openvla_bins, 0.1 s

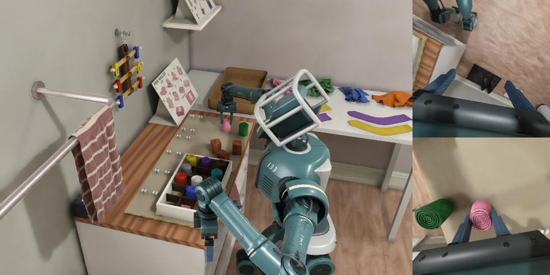R 116 -90 2244, 0 84 54, -99 -8 12, 42. L 8 321 1201, 1 84 55, 2 55 -84, 110. Base. Camera 1210, 0 -84 -54

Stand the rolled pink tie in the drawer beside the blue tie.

128 128 128 128 128 128 88 128 128 128 128 128 128 255 128 128 128
